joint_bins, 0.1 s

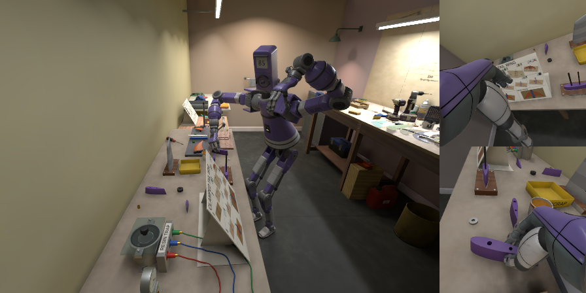R joints 116 68 -126 121 -103 17 -154, 388 -146 31, -23 32 -92, 82 57 -1, 11, tips 14 31 124, 25 57 126, 6 58 125, -10 40 64. L joints 57 113 12 109 113 -88 22, 348 379 474, 0 0 -100, -100 0 0, 96, tips 15 12 123, 21 -106 124, 4 -106 125, -13 -107 122. Torso joints 433. Base. Camera 1052 1067 698, -44 -79 -42, -87 49 1

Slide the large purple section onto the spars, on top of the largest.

133 130 132 132 131 135 131 0 128 128 128 128 128 128 128 128 128 128 128 127 128 128 128 128 128 128 128 255 128 128 128 128 128 128 128 128 128 128 128 128 128 128 128 128
